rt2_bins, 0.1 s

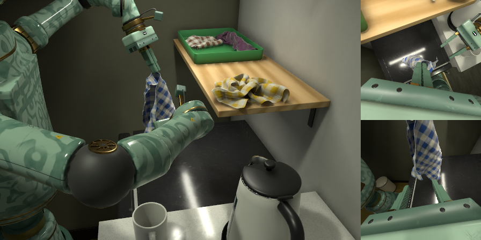R 459 -32 237, -17 81 -55, 98 21 1, 57. L 456 125 366, 37 -28 -89, -62 -79 -1, 2. Base. Camera 348 -768 679, 18 86 -48, 98 -21 -1

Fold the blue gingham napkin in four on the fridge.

0 127 131 126 128 128 128 123 128 128 128 128 128 128 248 128 128 128
